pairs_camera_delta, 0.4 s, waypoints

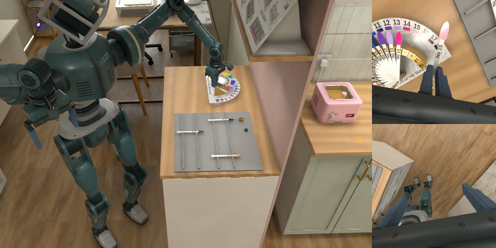R -376 27 986, 1 73 68, -68 50 -53, 110. L 154 -215 1824, 1 74 68, -70 49 -52, 7. Base. Camera 1191, -1 -73 -68

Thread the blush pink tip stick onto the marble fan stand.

R: position x=+0 y=+0 z=+0 | L: position x=+23 y=-44 z=+55 rotation rx=+0.2 ry=+5.7 rz=+5.3 grip=-7 | base forward=+0 left=+0 turn_left=+0.0
